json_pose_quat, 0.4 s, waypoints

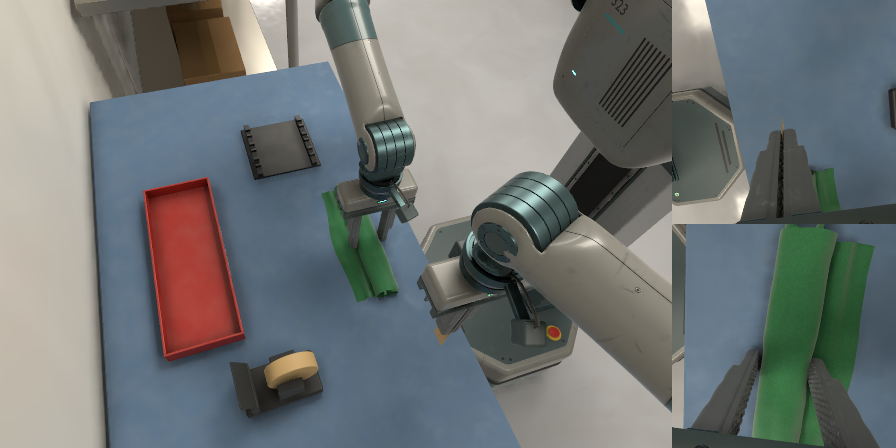R 525 22 13, 0 0 -100, 100 0 0, 50. L 513 271 173, 0 0 -100, 100 0 0, 2. Base. Camera 755 428 756, -20 -51 -84, -95 30 5
{"right": {"position": [0.525, 0.022, 0.013], "rotation": [0.001, -0.707, -0.707, -0.001], "gripper": 0.050}, "left": {"position": [0.513, 0.271, 0.173], "rotation": [0.001, 0.707, 0.707, 0.000], "gripper": 0.002}, "base": [0.000, 0.000, 0.000]}

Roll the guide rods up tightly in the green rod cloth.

{"right": {"position": [0.525, 0.022, 0.049], "rotation": [0.001, -0.720, -0.694, 0.000], "gripper": 0.084}, "left": {"gripper": 0.000}}
